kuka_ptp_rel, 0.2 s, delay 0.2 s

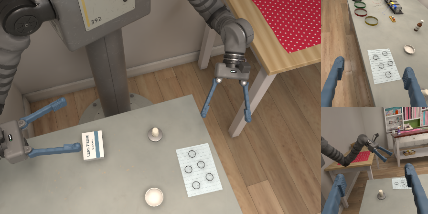R joints -3 34 34 121 -89 110 -83, 361 -279 1107, 21 98 -7, 98 -21 -1, 124. L joints 19 31 -14 129 -160 93 -27, 539 140 980, 61 -53 -60, -64 -77 3, 124. Camera 775 -301 1877, -37 29 -88, 57 82 3

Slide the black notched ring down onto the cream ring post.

L: PTP_REL {A1 14.43, A2 -0.03, A3 -21.43, A4 -7.55, A5 -1.98, A6 -2.39, A7 17.65}
